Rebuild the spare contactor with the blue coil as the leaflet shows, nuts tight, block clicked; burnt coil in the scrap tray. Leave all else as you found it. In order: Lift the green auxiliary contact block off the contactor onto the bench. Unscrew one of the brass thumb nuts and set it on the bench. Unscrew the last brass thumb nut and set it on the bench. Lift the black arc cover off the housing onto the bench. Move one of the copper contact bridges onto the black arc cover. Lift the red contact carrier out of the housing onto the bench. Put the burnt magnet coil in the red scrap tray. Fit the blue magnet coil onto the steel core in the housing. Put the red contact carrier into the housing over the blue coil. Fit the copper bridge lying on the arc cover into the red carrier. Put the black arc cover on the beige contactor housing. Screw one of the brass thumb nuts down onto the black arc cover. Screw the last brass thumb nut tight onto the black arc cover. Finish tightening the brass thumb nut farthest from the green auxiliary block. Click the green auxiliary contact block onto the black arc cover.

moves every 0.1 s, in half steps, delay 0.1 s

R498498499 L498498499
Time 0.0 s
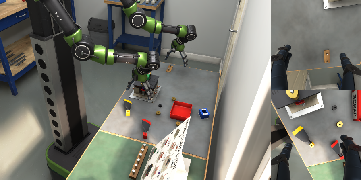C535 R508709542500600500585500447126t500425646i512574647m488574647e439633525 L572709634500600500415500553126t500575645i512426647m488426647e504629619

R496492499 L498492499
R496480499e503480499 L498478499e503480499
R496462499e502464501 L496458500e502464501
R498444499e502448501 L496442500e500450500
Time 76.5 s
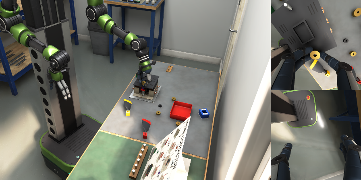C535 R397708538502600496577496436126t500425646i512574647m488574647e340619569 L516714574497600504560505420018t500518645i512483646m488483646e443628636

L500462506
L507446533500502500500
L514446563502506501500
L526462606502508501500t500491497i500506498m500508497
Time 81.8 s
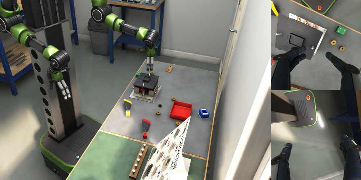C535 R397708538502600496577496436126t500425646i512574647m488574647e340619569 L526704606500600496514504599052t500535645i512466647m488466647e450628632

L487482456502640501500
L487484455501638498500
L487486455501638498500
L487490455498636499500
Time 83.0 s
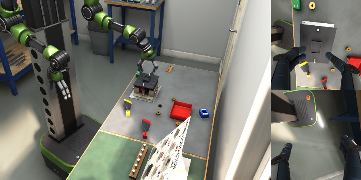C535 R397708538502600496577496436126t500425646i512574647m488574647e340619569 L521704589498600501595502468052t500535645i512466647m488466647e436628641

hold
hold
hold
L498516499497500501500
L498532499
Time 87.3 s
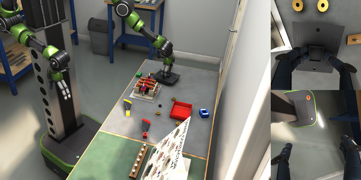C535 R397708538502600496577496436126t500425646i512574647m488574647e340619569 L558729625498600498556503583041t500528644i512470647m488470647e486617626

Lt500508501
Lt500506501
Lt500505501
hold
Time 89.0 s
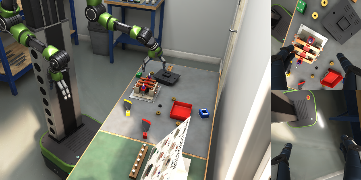C535 R397708538502600496577496436126t500425646i512574647m488574647e340619569 L530704597499600501600501499114t500566646i512434647m488435647e441628637

L446536445498556499500
L469538469498532499500
L485532488497514501500
L493520495
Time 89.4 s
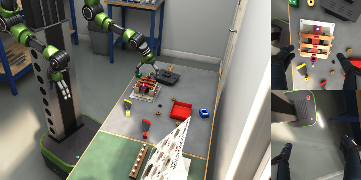C535 R397708538502600496577496436126t500425646i512574647m488574647e340619569 L521710588500600501595500468114t500566646i512434647m488435647e437628640

hold
hold
L498500499
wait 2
L500516500
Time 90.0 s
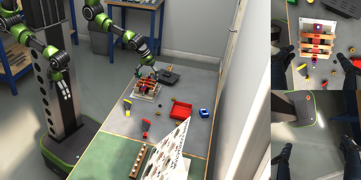C535 R397708538502600496577496436126t500425646i512574647m488574647e340619569 L521712587500600500594500467114t500566646i512434647m488435647e437628640

L500532500500502500500
L500546500
L500548500t500496500i500503500m500503500
L500544500i500510500m500504500
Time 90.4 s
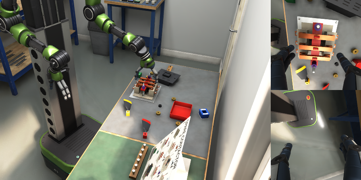C535 R397708538502600496577496436126t500425646i512574647m488574647e340619569 L521718587499600500594501466113t500565646i512435647m488436647e440628638

L500534500t500496500
L499520502t500496500i500503500m500504500
Lt500496500i500497500m500504500
Lt500496500m500504500
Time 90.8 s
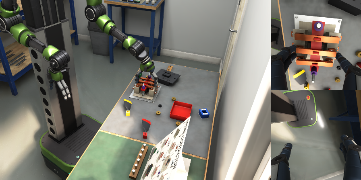C535 R397708538502600496577496436126t500425646i512574647m488574647e340619569 L521723587499600500594501466103t500561646i512440647m488440647e441628637

Lt500499500i500502500m500499500
Lt500495501i500508501m500503501
Lt500490501i500511501m500507501
L498488499t500489501i500511501m500508501
L498470499i500512501m500506500
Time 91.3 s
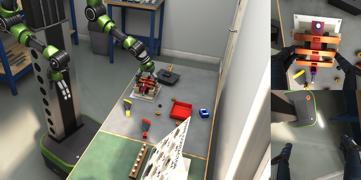C535 R397708538502600496577496436126t500425646i512574647m488574647e340619569 L521723587499600500594501466098t500557646i512440647m488445648e441628637

L506446507500492500500t500490501i500514501m500504500
L518424520500480500500m500503500
L543418544500458500500t500489500i500515501m500503500
L571424572500428500500t500491500i500513501m500501500
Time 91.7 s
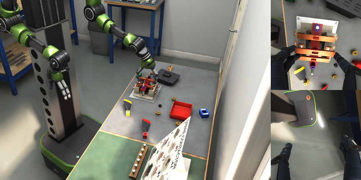C535 R397708538502600496577496436126t500425646i512574647m488574647e340619569 L523714589499600500596500473093t500556646i512440647m488451648e439628639

L596446596500404500500t500492500i500512501m500499500
L614474612503388499500t500496500i500511501m500497499
L619504616503382499500t500498500i500510501m500495499
L619532616503384499500t500499501i500508501
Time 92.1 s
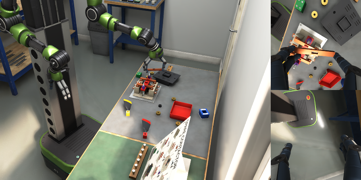C535 R397708538502600496577496436126t500425646i512574647m488574647e340619569 L536706602499600499598501518093t500555646i512439646m488451648e444628636

L604556604503396499500t500498501i500507501m500496500
L585576586503416499500i500506501m500497500
L560584561503440499500t500496500i500506501m500499500
L535580537503464499500t500492500i500509501m500503500
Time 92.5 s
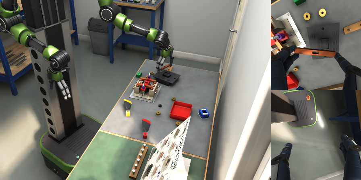C535 R397708538502600496577496436126t500425646i512574647m488574647e340619569 L555714620499600499569501572097t500558646i512441646m488446647e466625630

L514564518t500487500i500513501m500506500
L502546505500494500500t500488501
L497530501500498500500t500495501i500507501m500501500
Lt500502500i500501500m500496500
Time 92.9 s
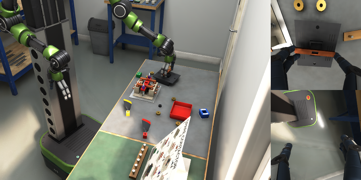C535 R397708538502600496577496436126t500425646i512574647m488574647e340619569 L560727624499600500557501582093t500555645i512439646m488451647e484617626

L496506500t500503500i500499500m500494500
Lt500504500i500498500m500494500
Lt500504500i500497500m500494500
Lt500508500i500494501m500490500
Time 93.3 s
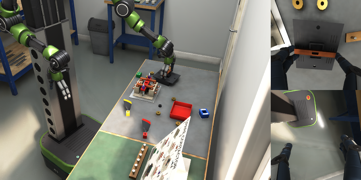C535 R397708538502600496577496436126t500425646i512574647m488574647e340619569 L559728624500600500556500583101t500560645i512438646m488445647e486617626

Li500497501m500491500
hold
L500494500m500497499
L500480500i500501500
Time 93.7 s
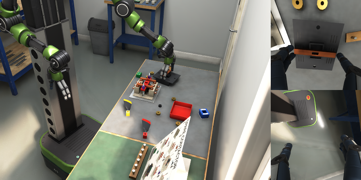C535 R397708538502600496577496436126t500425646i512574647m488574647e340619569 L560728624500600500556500583115t500567645i512433647m488436647e486617626

L498458499500502500500t500495500i500504500m500502499
L486430491500510500500t500488500i500512500m500511500
L472408479500524500500t500488500i500512500m500512500
L443400453500550500500t500488500i500511500m500512500
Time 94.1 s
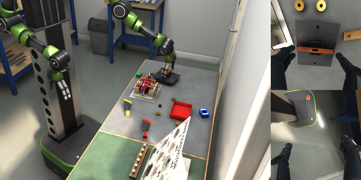C535 R397708538502600496577496436126t500425646i512574647m488574647e340619569 L560723624499600500558500582105t500561646i512439647m488439647e479620627

L416406428497578501500t500488500i500511500m500512500
L393430404499600502500t500488500i500512500m500512500
L383452391499614502500t500488500i500512500m500512500
L381478391499616502500t500488500i500512500m500512500
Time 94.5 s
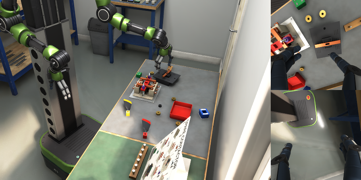C535 R397708538502600496577496436126t500425646i512574647m488574647e340619569 L548707613499600500584501554075t500546645i512454647m488454647e456627632

L386498395497614501500t500488500i500512500m500512500
L400516409497600501500t500488500i500512500m500512500
L418530424497582501500t500498500i500502500m500501500
L444536449497554501500t500494499i500504499m500504499
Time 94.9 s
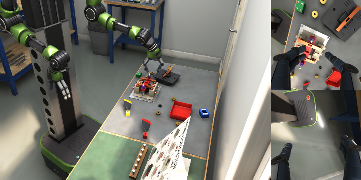C535 R397708538502600496577496436126t500425646i512574647m488574647e340619569 L529705596498600501600502492046t500532646i512468647m488468647e439628638

L468536471497530501500t500499500i500501500m500501500
L485528488499514502500t500495499i500504499m500504499
L493518495t500499500i500502500m500502500
Lt500498500
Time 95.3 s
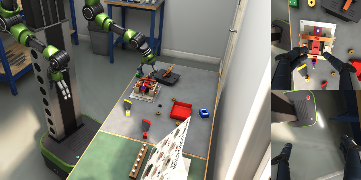C535 R397708538502600496577496436126t500425646i512574647m488574647e340619569 L522711589498600501595502468040t500528645i512471646m488471646e438628639

Lt500494499i500504500m500504500
L500500500t500499500i500501500m500500501
Lt500496499i500504499m500503499
Lt500503501i500500501m500500501
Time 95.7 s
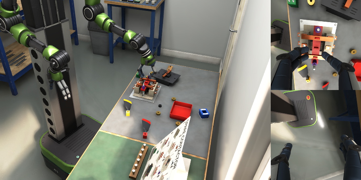C535 R397708538502600496577496436126t500425646i512574647m488574647e340619569 L521712589497600501594503467033t500524645i512474646m488474646e438628639

hold
L500508500i500499501m500500501
L500526500498500499500t500502500
L500542500
L500552500
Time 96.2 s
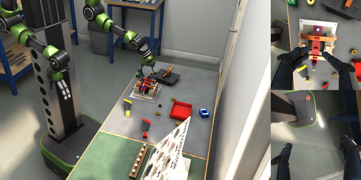C535 R397708538502600496577496436126t500425646i512574647m488574647e340619569 L521715589497600501594503467036t500527645i512474647m488474647e439628638

L497550501t500492500i500506499m500506499
L497544501t500490500
L497532501t500495500i500506500m500506500
L500518500t500496500i500505500m500505500
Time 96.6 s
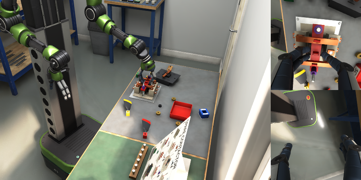C535 R397708538502600496577496436126t500425646i512574647m488574647e340619569 L521722589497600501594503467026t500521645i512477646m488478646e441628637

Lt500497499i500502499m500502499
Lt500490497i500506498m500507498
Lt500484494i500511496m500512496
Lt500483493i500513496m500514495
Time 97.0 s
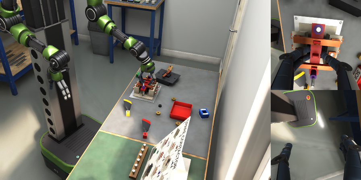C535 R397708538502600496577496436126t500425646i512574647m488574647e340619569 L521724589498600500594502467024t500520645i512479646m488479647e442628636

L497498501
L497482501
L497462501
L500438500i500513496
